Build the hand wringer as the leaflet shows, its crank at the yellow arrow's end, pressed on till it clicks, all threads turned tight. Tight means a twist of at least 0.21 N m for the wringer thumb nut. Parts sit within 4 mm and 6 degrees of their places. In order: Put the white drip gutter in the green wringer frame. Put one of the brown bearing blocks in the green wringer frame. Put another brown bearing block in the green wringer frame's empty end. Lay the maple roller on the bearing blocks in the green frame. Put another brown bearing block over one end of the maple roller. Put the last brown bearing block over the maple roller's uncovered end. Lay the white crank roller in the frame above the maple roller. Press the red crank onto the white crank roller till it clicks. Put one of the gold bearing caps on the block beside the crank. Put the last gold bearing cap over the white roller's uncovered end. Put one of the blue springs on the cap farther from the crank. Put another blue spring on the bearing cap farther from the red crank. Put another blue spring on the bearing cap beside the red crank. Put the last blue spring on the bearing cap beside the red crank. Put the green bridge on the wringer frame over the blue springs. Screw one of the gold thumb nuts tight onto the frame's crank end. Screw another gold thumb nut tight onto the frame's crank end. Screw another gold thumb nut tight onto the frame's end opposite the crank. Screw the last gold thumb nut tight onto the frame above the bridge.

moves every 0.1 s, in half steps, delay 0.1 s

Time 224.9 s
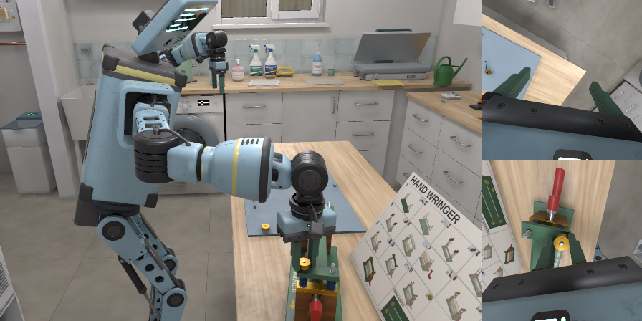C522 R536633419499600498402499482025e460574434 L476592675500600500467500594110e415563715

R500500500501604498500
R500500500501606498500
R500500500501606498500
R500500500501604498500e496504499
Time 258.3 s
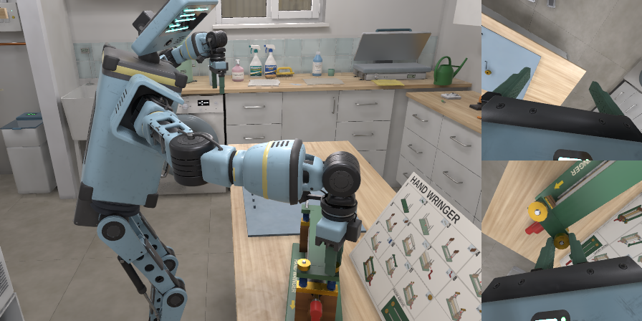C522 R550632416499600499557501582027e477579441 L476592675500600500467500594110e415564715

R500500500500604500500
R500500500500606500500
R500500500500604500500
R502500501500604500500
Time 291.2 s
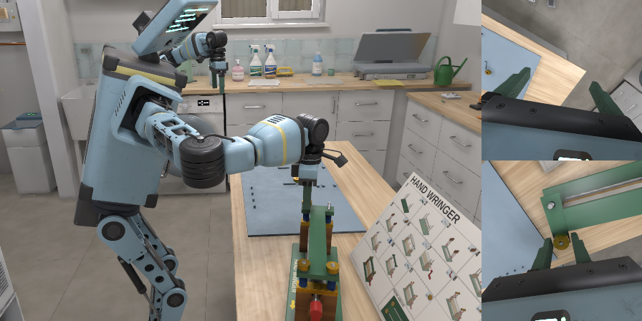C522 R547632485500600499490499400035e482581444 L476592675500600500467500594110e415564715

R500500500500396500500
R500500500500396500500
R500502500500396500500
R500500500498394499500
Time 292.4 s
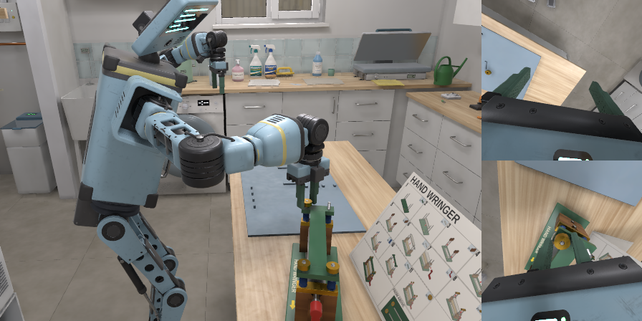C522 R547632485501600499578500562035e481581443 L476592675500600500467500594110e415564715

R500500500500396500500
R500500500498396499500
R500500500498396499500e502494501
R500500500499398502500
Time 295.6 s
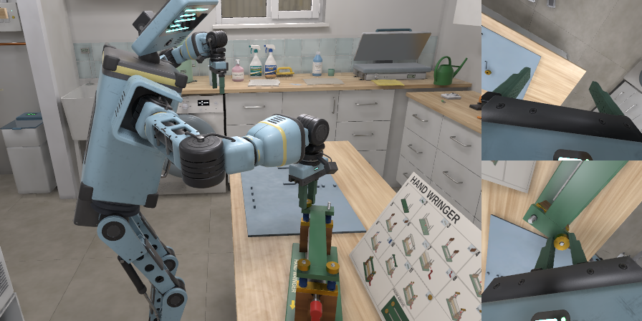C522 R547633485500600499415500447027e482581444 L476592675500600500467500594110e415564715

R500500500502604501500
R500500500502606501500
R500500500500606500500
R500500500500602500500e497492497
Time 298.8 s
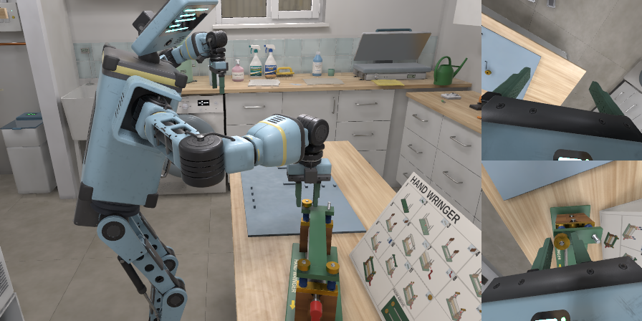C522 R547633485500600499600500509034e482580443 L476592675500600500467500594110e415564715

R500500500498396499500
R500500500498394499500
R500500500500396500500
R500500500500396500500
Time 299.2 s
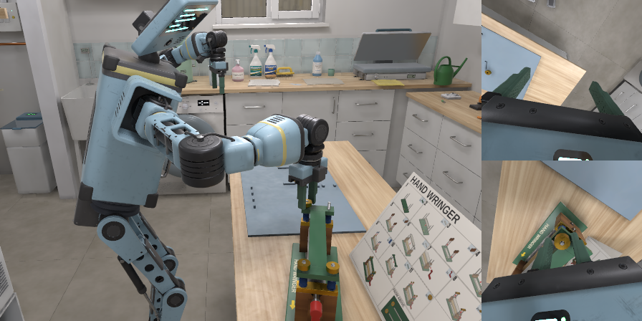C522 R547633485501600499564500576034e481581443 L476592675500600500467500594110e415564715

R500500500498394499500
R500500500498396499500
R500500500499398502500
R500500500499416502500
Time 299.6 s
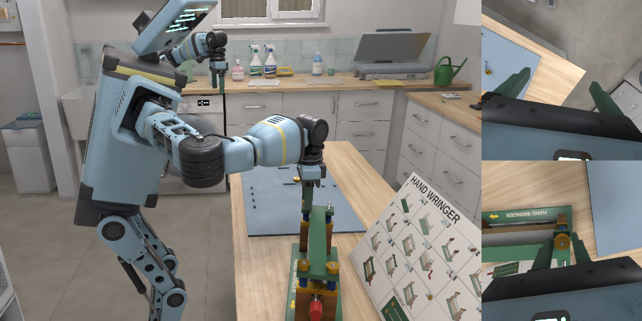C522 R547633485501600499492501600034e481581443 L476592675500600500467500594110e415564715

R500500500500440500484
R500500500500488500500
R501500498500536500500
R500500500500574500500e502494501
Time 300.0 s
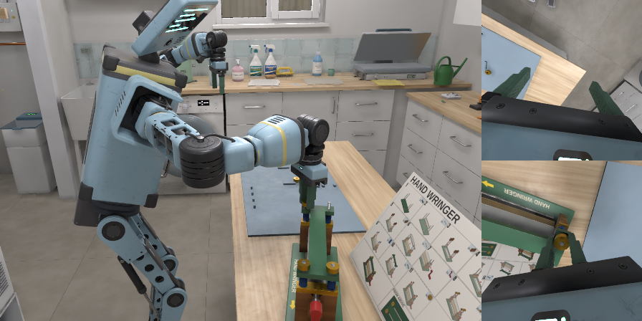C522 R547633485500600500465500594025e482581444 L476592675500600500467500594110e415564715

R500500500500596500492
R501500498500604500500
R501500498500604500500
R501500498500604500500
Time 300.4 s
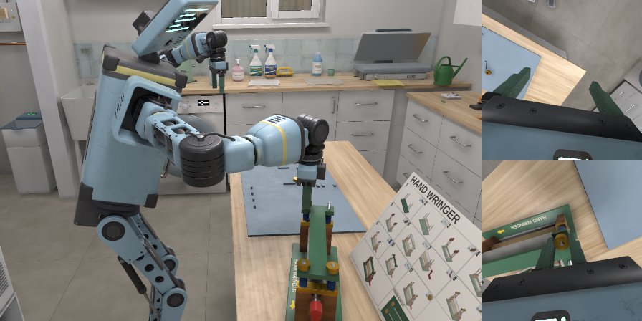C522 R547633485500600499534501594025e482580444 L476592675500600500467500594110e415564715

R501500498500604500500
R501500498500606500500
R501500498502606501500
R501500498502604499500
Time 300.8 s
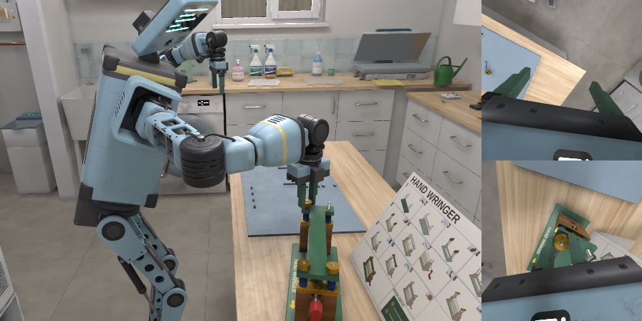C522 R547633485500600499590500543025e482581444 L476592675500600500467500594110e415564715

R501500498501604498500
R501500498500606500500
R501500498500604500500
R501500498500604500500
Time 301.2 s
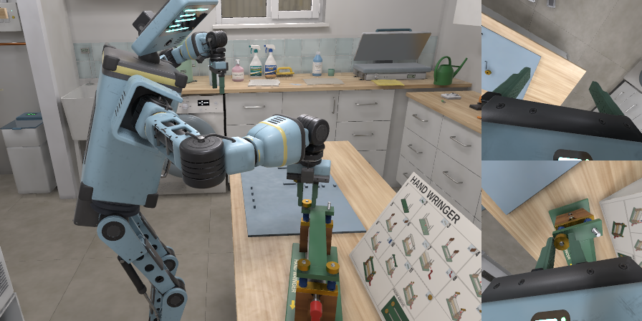C522 R547633485500600499594500467025e482581444 L476592675500600500467500594110e415564715

R499500498501606498500e497492497
R499500498501606498500
R499500498502606501500
R499500498502604501500
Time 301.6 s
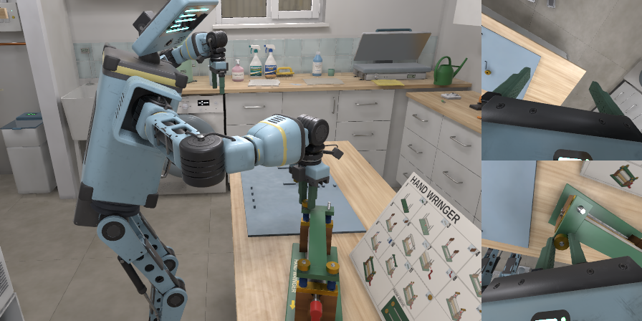C522 R547633485500600499544499410025e482580444 L476592675500600500467500594110e415564715

R498500499502604501500
R498500499502606501500
R498500499502604501500
R498500499502604501500
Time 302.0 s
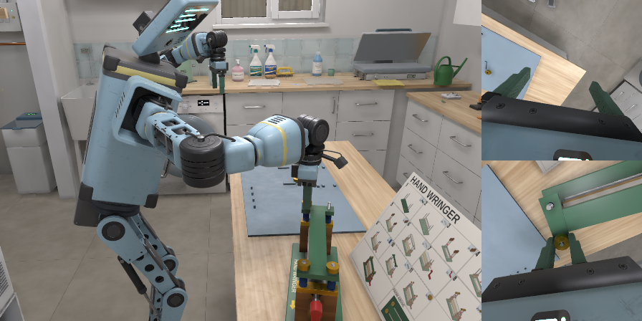C522 R547633485500600499468499405025e482581444 L476592675500600500467500594110e415564715

R498500499502604501500
R498500499502604501500
R500500500502604501500
R500500500502606499500
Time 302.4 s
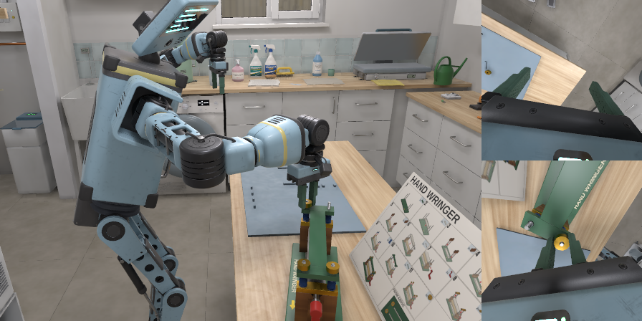C522 R547633485500600499410500455025e482581444 L476592675500600500467500594110e415564715

R500500500502604499500
R500500500502604501500e497492497
R500500500500602500500
R500500500500586500500
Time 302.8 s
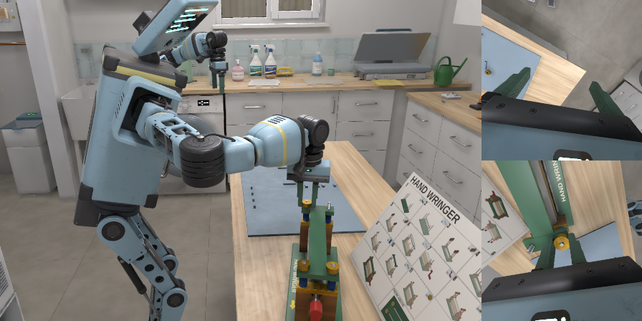C522 R547633485500600499405501531025e482581444 L476592675500600500467500594110e415564715

R500500500500564500500
R500500500500534500500
hold
hold
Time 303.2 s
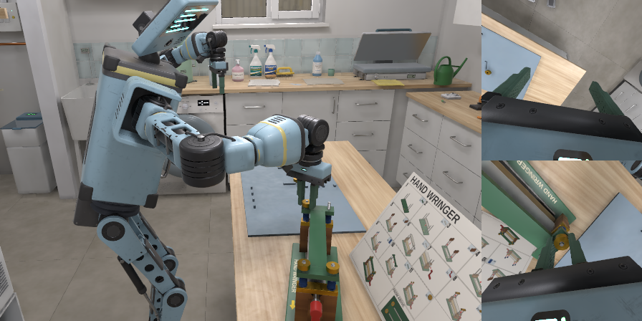C522 R547633485500600499424501565025e482581444 L476592675500600500467500594110e415564715

R500500500500476500510
R500500500500450500500
R500500500500424500500
R500500500500406500500
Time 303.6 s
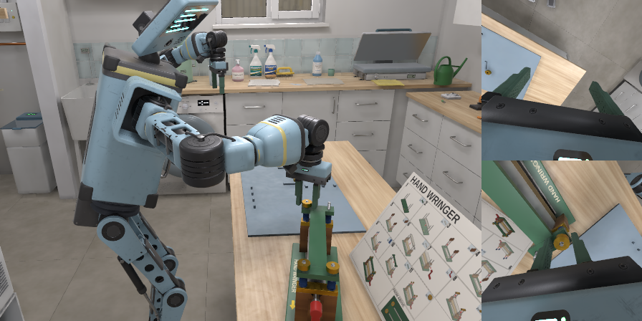C522 R547633485500600499410501544035e482581444 L476592675500600500467500594110e415564715

R500500500500398500500
R500500500500396500500
R500500500498396499500
R500500500498394499500
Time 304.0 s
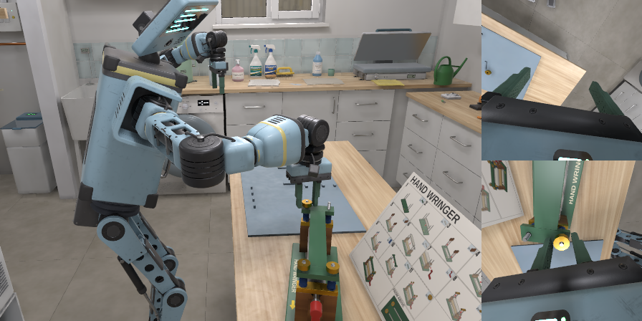C522 R547633485500600499404500470035e482581444 L476592675500600500467500594110e415564715

R500500500500394500500
R500500500500396500500
R500500500500396500500
R500500500500396500500
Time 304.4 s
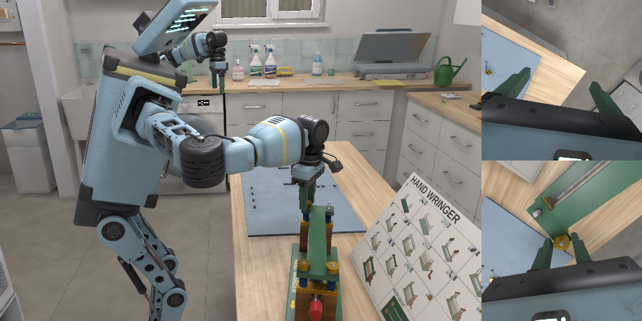C522 R547633485500600499453499412035e482581444 L476592675500600500467500594110e415564715

R500500500500396500500
R500500500498396499500
R500500500498396499500e502490501
R500500500500394500500
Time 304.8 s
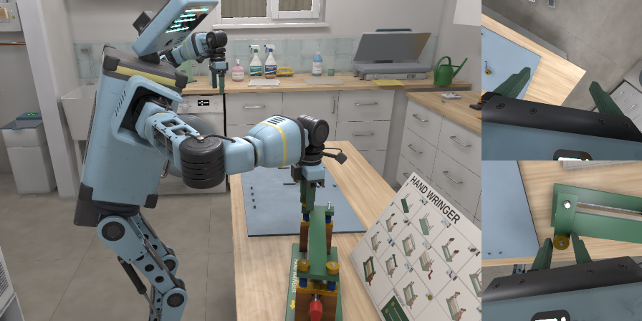C522 R547633485500600499529499404035e482581444 L476592675500600500467500594110e415564715

R500498500500396500500
R498502499500396500500
R500500500500396500500
R502500501500396500500
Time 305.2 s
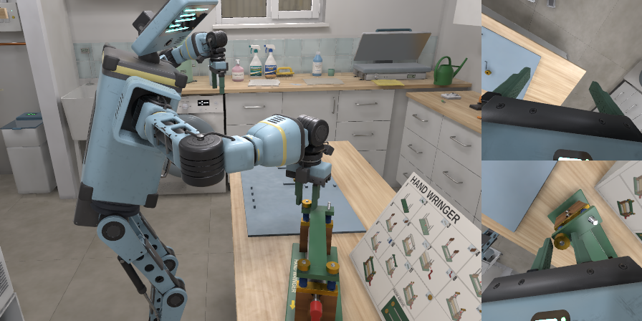C522 R547633485500600499588499453035e482580443 L476592675500600500467500594110e415564715

R502500501498396499500
R500500500498396499500
R498500499500396500500
R500500500500396500500
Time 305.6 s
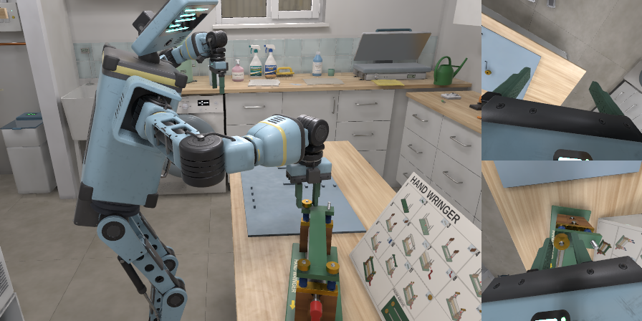C522 R547633485500600499596500528035e482580444 L476592675500600500467500594110e415564715

R500500500500394500500
R500500500498396499500
R500500500498396499500
R500500500500396500500
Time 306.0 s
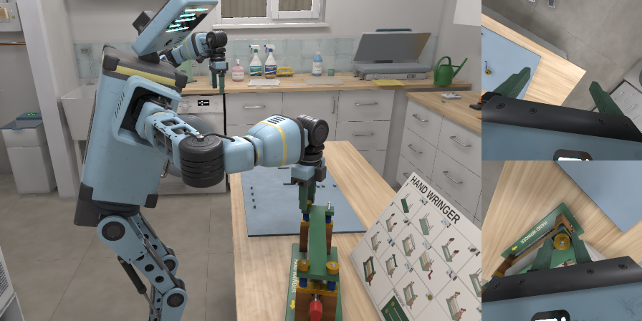C522 R547633485501600499540501592035e481581443 L476592675500600500467500594110e415564715

R500500500499396502500
R500500500498398499500
R500500500498414499500
R500500500500440500465
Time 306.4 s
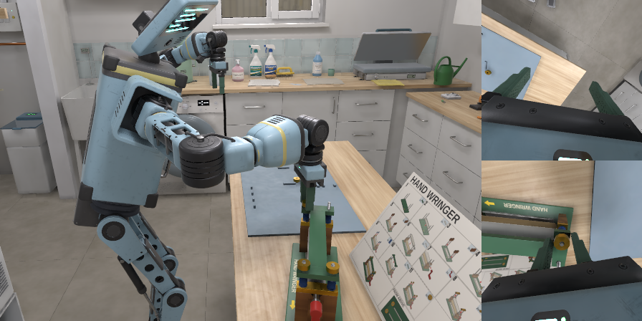C522 R547633485501600499475501597035e482581444 L476592675500600500467500594110e415564715

R500500500500490500500
R500500500500538500500
R500500500500578500500
R500500500500600500500
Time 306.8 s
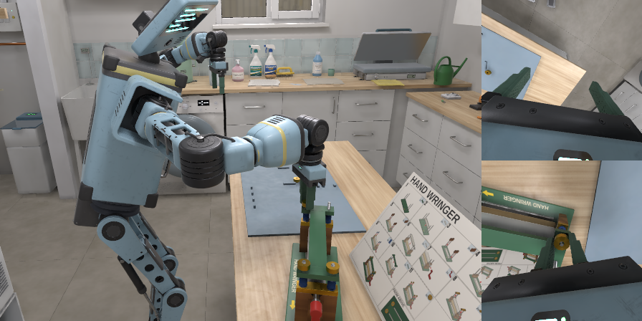C522 R547633485500600499479501598027e482581444 L476592675500600500467500594110e415564715

R501500498502606501500e502494501
R501500498502608501500
R501500498502610501500
R501500498500610500500
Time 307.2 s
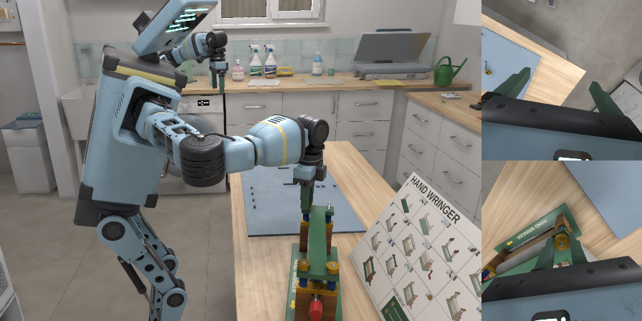C522 R547633485500600499555501583027e482580444 L476592675500600500467500594110e415564715

R501500498501610498500
R501500498501610498500
R501500498501610498500
R501500498502608499500
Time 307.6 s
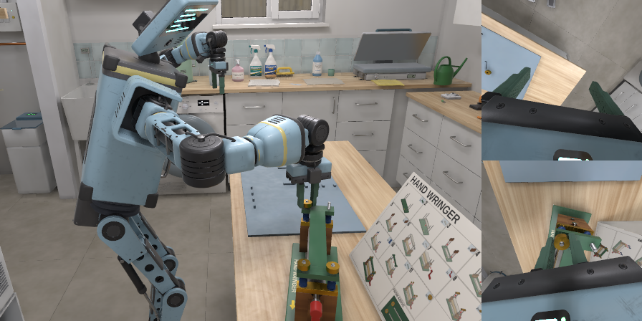C522 R547633485500600499599500517027e482581444 L476592675500600500467500594110e415564715

R501500498502608499500
R501500498500610500500
R499500498500610500500
R499500498500610500500
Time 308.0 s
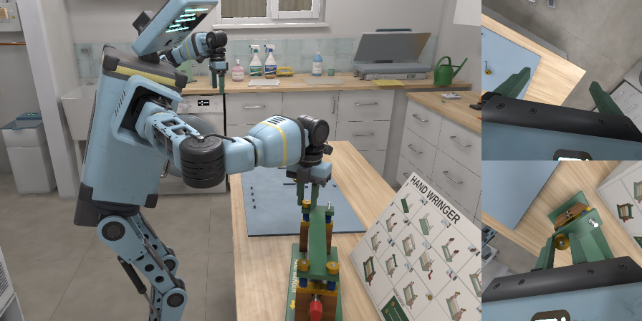C522 R547633485500600499580499440027e482581444 L476592675500600500467500594110e415564715

R499500498500608500500e502494501
R499500498500610500500
R499500498502610501500
R498500499502608501500
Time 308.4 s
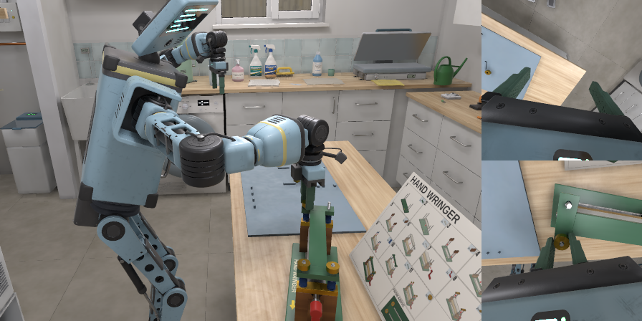C522 R547633485501600499511499401027e482580444 L476592675500600500467500594110e415564715

R498500499502608501500
R498500499502608501500
R498500499502598501500
R500500500502586501500
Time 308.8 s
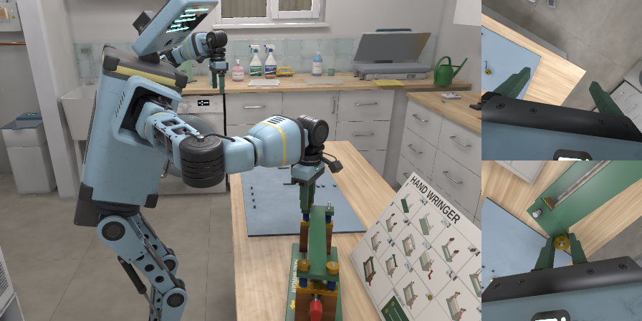C522 R547633485501600499437500422027e482581443 L476592675500600500467500594110e415564715

R500500500502570501500
R500500500500558500500
R500500500500552500500
R500500500500550500500
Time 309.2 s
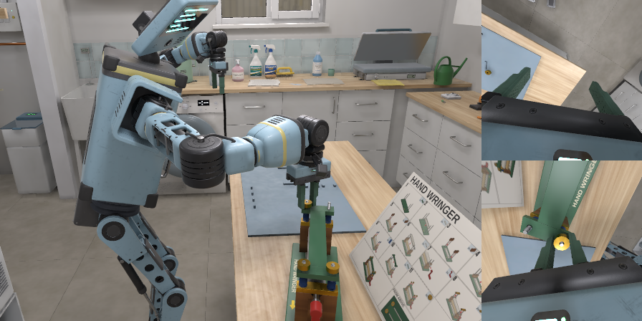C522 R547633485500600499407500462027e482581444 L476592675500600500467500594110e415564715

R500500500502550501500
R500500500502550501500
R500500500500550500500
R500500500500548500500
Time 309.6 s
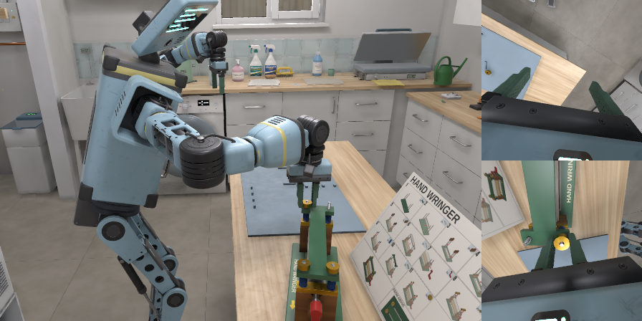C522 R547633485500600499400500499026e482581444 L476592675500600500467500594110e415564715

R500500500500548500500
R500500500500550500500
R500500500500550500500
R500500500501548498500
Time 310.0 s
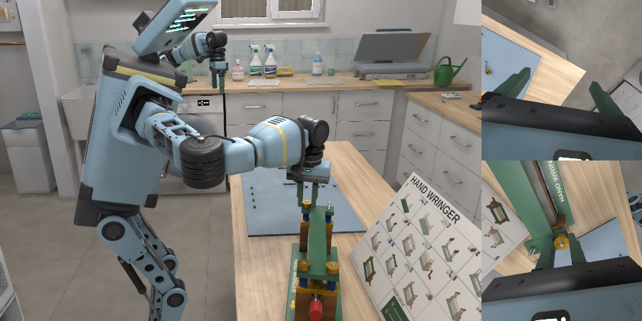C522 R547633485500600499406500534025e482581444 L476592675500600500467500594110e415564715

R500500500501538498500
R500500500500484500500
hold
hold
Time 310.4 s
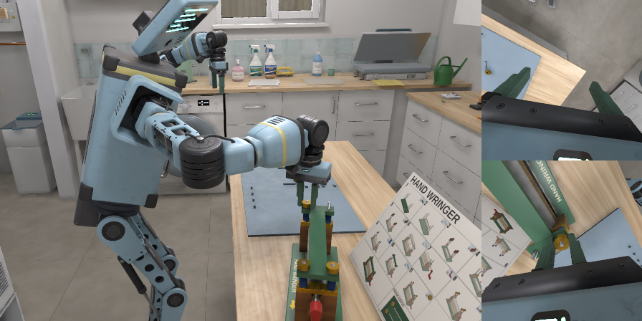C522 R547633485500600499409501541025e482581444 L476592675500600500467500594110e415564715

hold
hold
R500500500500516500500
R500500500500534500500
R500500500500530500500
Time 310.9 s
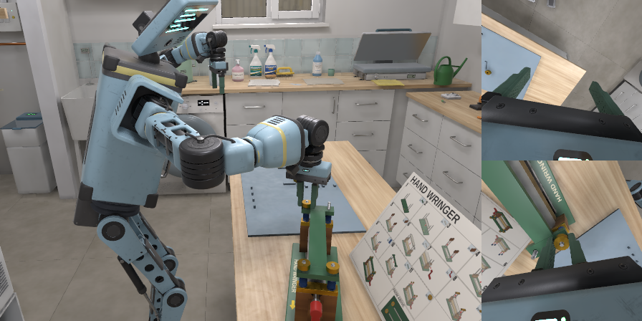C522 R547633485500600499411501546025e482581444 L476592675500600500467500594110e415564715

hold
R500500500500506500500
hold
R500500500500504500514
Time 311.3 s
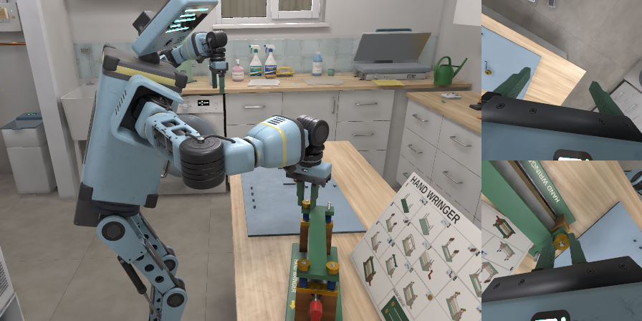C522 R547633485500600499415501553025e482582444 L476592675500600500467500594110e415564715

hold
hold
hold
R500496500
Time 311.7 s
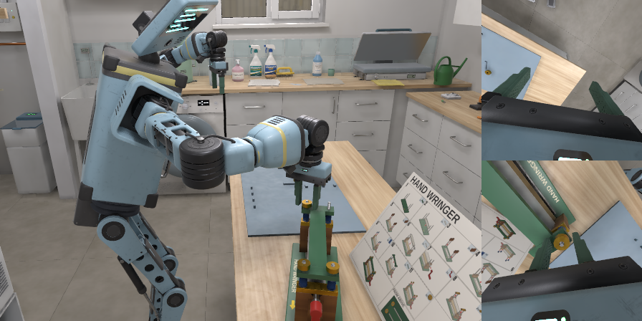C522 R547633485500600499416501554039e482582444 L476592675500600500467500594110e415564715

R500480500
R500462500
R499456502
R500460508500496500500
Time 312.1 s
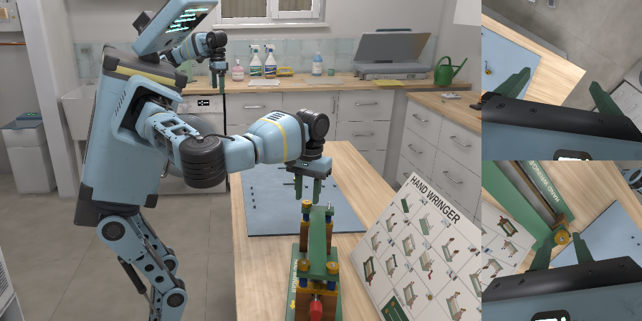C522 R547628485500600499416501555039e482581444 L476592675500600500467500594110e415564715

R501480525499484502500
R504502547499470502500
R507516574500454500500
R506522593500442500500
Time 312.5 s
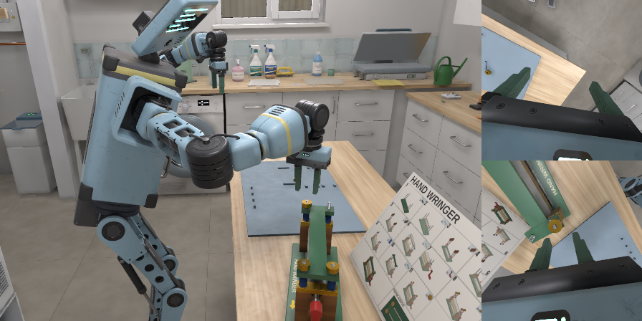C522 R548625492500600499409500541039e486582446 L476592675500600500467500594110e415564715

R506528607500432500500
R507530618500426500500e564528563
R508530622500424500500
R510530623500424500500
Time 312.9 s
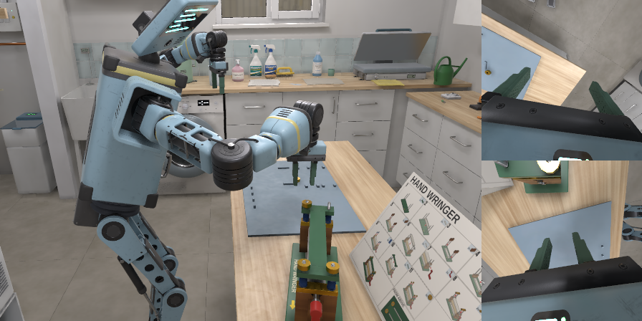C522 R549631516500600499401500490039e497589457 L476592675500600500467500594110e415564715

R508532622500424500500
R506530622500424500500
R507530620502424501500
R509530621502424501503
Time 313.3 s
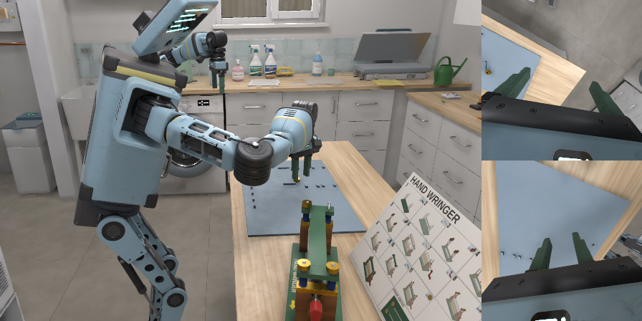C522 R551638546499600499427499432039e512596481 L476592675500600500467500594110e415564715

R509530621501424498500
R508528622501424498500
R508528622501424498500
R508530622502424501500
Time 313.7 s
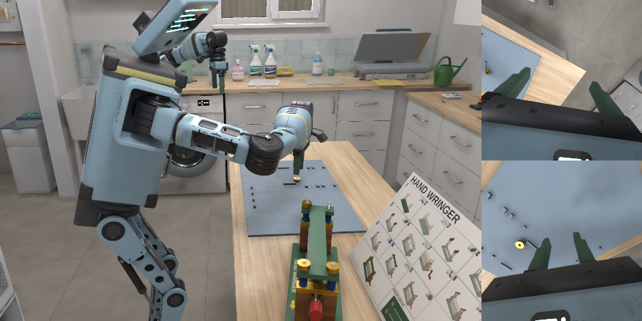C522 R552644569500600499468499405042e518598498 L476592675500600500467500594110e415564715

R509530621502424501500
R510528615502426499500
R507526602501436498500
R506526585501448498500
